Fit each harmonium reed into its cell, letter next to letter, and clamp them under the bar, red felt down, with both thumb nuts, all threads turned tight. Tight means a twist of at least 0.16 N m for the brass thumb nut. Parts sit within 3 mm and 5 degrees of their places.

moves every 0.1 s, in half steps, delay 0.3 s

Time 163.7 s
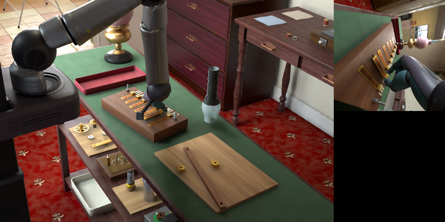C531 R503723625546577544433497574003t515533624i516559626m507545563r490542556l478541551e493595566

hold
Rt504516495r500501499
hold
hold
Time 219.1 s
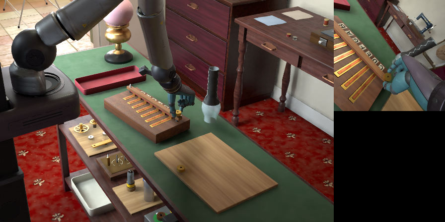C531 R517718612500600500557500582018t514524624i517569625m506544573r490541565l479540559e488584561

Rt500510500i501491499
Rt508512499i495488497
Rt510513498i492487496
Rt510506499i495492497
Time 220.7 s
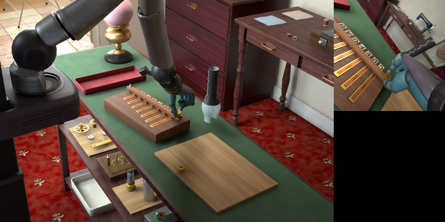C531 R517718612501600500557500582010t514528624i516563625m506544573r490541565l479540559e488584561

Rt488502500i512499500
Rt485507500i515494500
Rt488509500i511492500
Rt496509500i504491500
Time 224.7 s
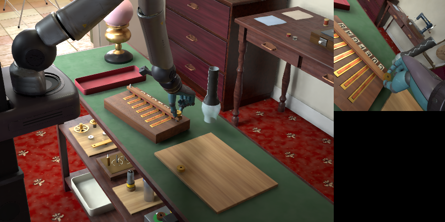C531 R517718612501600500557500582012t515528624i515565625m506544573r490541565l479540559e488584561

Rt485507500i515493500
Rt489509500i510492500
Rt498510499i503491499
Rt506512499i495489498
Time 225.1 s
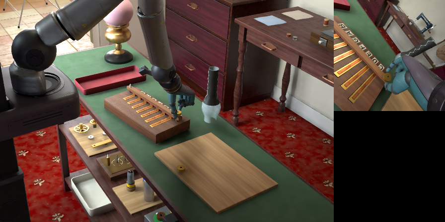C531 R517718612500600500557500582016t505525624i524567625m506544573r490541565l479540559e488584561

Rt510512499i492487497
Rt510506500i494492498
Rt510505499
Rt511506499i496494497
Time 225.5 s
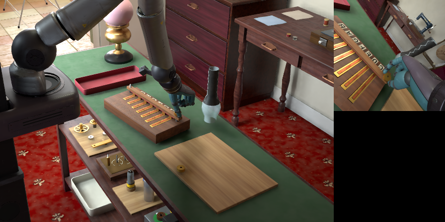C531 R517718612500600500557500582000t501536624i529557624m506544573r490541565l479540559e488584561

Rt511507498i495493496
Rt511507498i493493496
Rt512508497
Rt512509497i494491497
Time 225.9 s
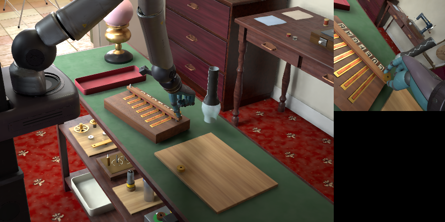C531 R517718612501600500557500582003t504533624i527558625m506544573r490541565l479540559e488584561

Ri496491496
Rt509512497i496490497
Rt504498500i497503500
Rt502495500i498506500
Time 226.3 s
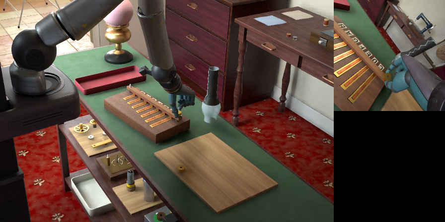C531 R517718612501600500557500582009t510529624i519562625m506544573r490541565l479540559e488584561

Rt500494500i500506500
Rt495496500i504504500
Rt489501500i511499500
Rt485506500i515494500
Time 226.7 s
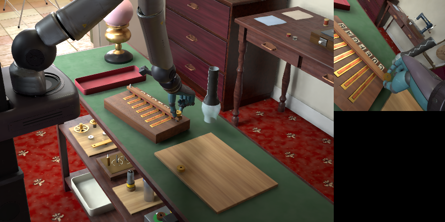C531 R517718612500600500557500582016t515525624i515567625m506544573r490541565l479540559e488584561

Rt486508500i513492500
Rt494509499i505492499
Rt504511499i498490498
Rt510513499i493488497
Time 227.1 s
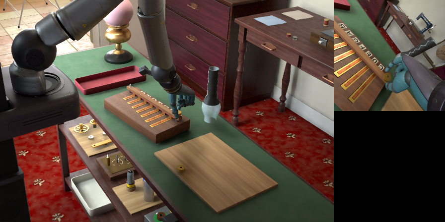C531 R517718612500600500557500582013t502526625i528565625m506544573r490541565l479540559e488584561

Rt512507500
Ri495492498
Rt510506499i495493497
Rt511506498i494493496
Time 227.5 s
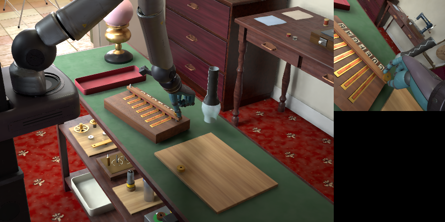C531 R517718612501600500557500582000t501535624i529557625m506544573r490541565l479540559e488584561

Rt511507497i493493496
R498500498t512508497i493493496
Rt512509497i494492497
Rt512510497i495491497
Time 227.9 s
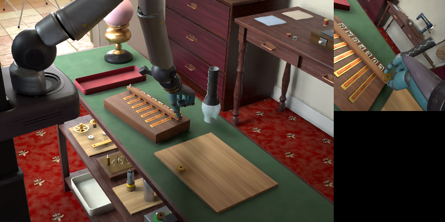C531 R517718612500600500557500582004t504532624i526559625m506544573r490541565l479540559e488584561

Rt511512497
Rt505499500i497502500
Rt502496500i498504500
Rt501495500i499506500
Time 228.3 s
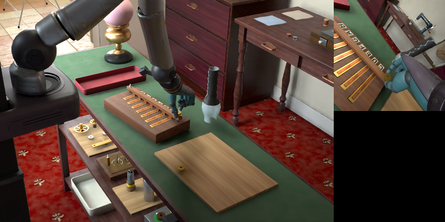C531 R517718612501600500557500582010t511529624i518563625m506544573r490541565l479540559e488584561

Rt499496500i502504500
Rt492499500i508501500
Rt486504500i513496500
Rt485508500i514493500
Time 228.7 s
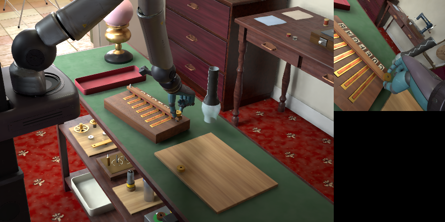C531 R517718612500600500557500582016t514525624i515568625m506544573r490541565l479540559e488584561

Rt491509500i509492500
Rt500510500i501490499
Rt508512499i495488497
Rt510512498i492487496
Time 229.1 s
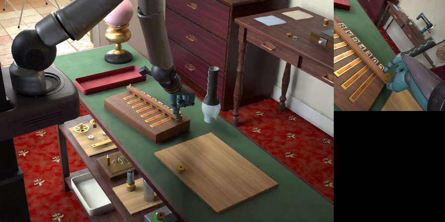C531 R517718612500600500557500582009t498529625i531563625m506544573r490541565l479540559e488584561

Rt510507499i494492497
Rt510506499i494492497
Rt511506499i494492497
Rt512507498i494492496
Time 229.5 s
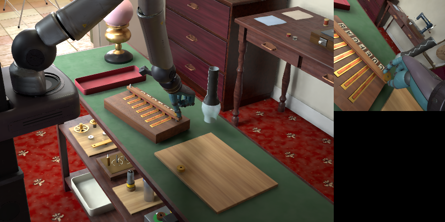C531 R517718612500600500557500582000t501535624i529558625m506544573r490541565l479540559e488584561

Rt512508497i494492496
Rt511509497i494491496
Rt510510496i494490496
Rt509511496i495490496
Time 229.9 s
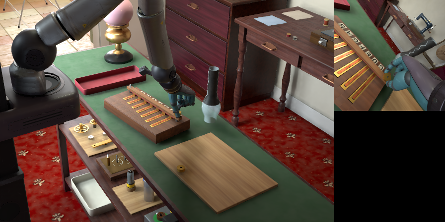C531 R517718612501600500557500582006t506531625i525561625m506544573r490541565l479540559e488584561

Rt508512496
Rt502497500i498503500
Rt500494500i499506500
Rt499494500i501506500
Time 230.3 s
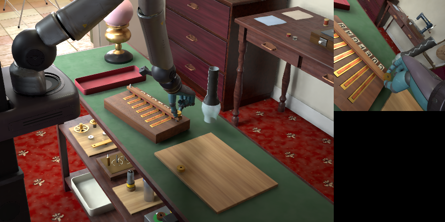C531 R517718612501600500557500582009t514529624i516563625m506544573r490541565l479540559e488584561

Rt494497500i506503500
Rt488502500i512498500
Rt484506500i514494500
Rt488508500i511492500
